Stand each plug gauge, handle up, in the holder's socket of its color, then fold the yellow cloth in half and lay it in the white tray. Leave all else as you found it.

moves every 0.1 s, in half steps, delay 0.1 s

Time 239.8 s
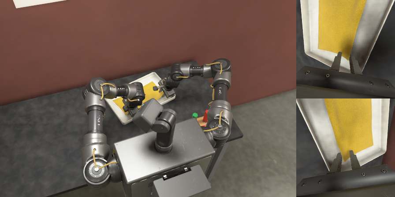C551 R530842531479593531449462577025e601755499 L478842496479593532551538422026e447743453

R507412487e510442492 L505412488
R505416493 L505416493
R504434495 L503432496
R502454499 L502454499
R500472500 L500474500
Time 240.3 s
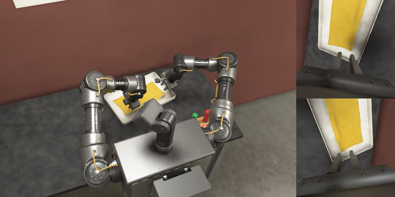C551 R531822528479592532449462577025e604742497 L479822493479593532551538423026e445729449

L500488500
hold
hold
hold
hold
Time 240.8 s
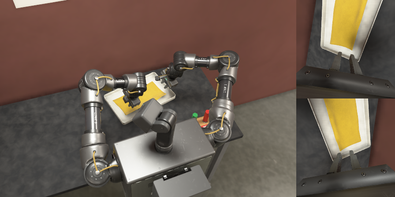C551 R531819528479593531449462577025e604740496 L479818493479593532551538423026e445727448

hold
hold
hold
hold
hold
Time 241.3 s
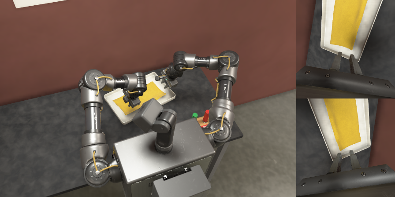C551 R531819528479593531449462577025e604740496 L479818493479593532551538423026e445727448

done
